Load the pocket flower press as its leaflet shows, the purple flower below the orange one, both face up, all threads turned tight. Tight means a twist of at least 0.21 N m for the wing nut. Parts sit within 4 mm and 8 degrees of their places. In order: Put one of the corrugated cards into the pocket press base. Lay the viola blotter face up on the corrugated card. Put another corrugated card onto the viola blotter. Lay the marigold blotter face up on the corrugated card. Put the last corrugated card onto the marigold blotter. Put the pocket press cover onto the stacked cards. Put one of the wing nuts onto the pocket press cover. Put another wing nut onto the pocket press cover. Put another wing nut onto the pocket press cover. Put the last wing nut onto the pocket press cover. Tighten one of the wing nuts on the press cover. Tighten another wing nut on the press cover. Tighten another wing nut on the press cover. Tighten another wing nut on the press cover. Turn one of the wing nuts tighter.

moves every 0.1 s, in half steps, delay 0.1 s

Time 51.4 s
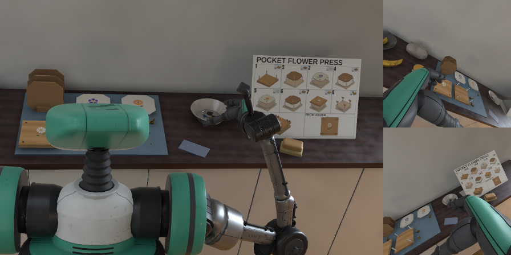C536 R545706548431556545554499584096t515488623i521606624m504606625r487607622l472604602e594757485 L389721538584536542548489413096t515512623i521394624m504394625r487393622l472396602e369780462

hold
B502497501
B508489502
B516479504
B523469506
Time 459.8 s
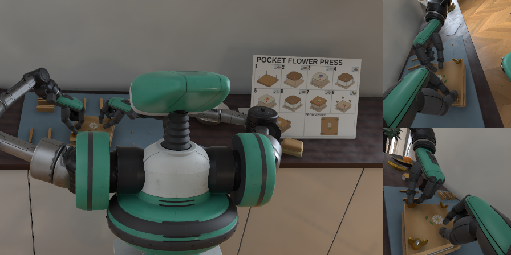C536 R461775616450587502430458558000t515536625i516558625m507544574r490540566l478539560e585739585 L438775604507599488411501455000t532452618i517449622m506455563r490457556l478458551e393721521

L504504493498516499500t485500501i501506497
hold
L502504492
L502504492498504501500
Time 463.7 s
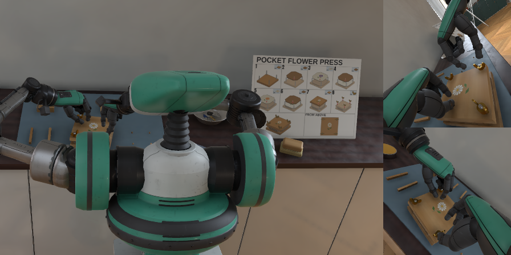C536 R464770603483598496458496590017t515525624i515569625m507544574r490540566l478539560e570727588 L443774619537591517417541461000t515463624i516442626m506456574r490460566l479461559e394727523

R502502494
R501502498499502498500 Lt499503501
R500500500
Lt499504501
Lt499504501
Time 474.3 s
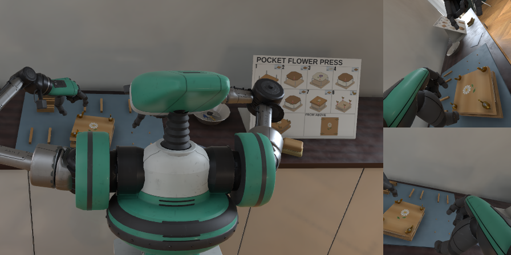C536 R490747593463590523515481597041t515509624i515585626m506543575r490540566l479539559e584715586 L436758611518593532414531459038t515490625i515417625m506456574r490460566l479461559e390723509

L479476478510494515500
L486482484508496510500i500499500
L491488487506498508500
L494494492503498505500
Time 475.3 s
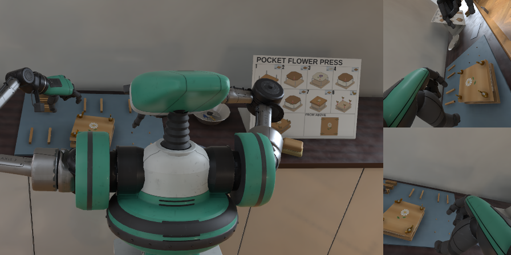C536 R489747593463590523515482597041t515509624i515585626m506543575r490540566l479539559e584715586 L431753607506591541413525457041t515492624i515415625m506456574r490460566l479461559e389723498

hold
R501498498
hold
hold
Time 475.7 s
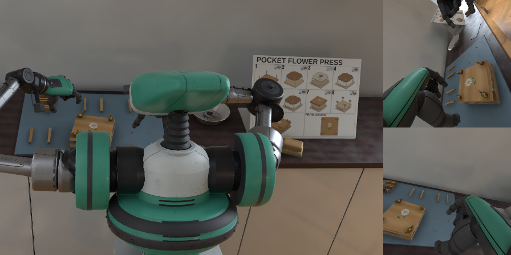C536 R490746592463590523515482597041t515509624i515585626m506543575r490540566l479539559e583715586 L431753606506591541413525457041t515492624i515415625m506456574r490460566l479461559e389723498

hold
hold
hold
hold
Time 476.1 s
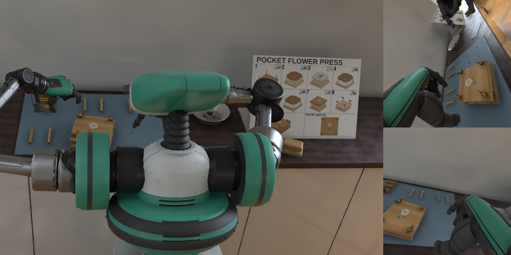C536 R490746592463590523515482597041t515509624i515585626m506543575r490540566l479539559e583715586 L431753606506591541413525457041t515492624i515415625m506456574r490460566l479461559e389723498

hold
hold
hold
hold
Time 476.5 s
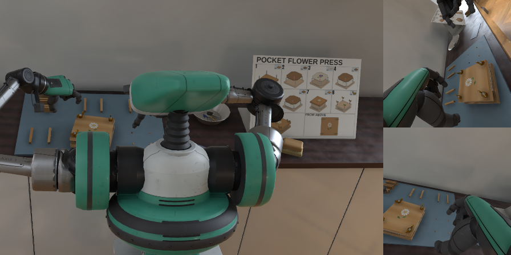C536 R490746592463590523515482597041t515509624i515585626m506543575r490540566l479539559e583715586 L431753606506591541413525457041t515492624i515415625m506456574r490460566l479461559e389723498

done
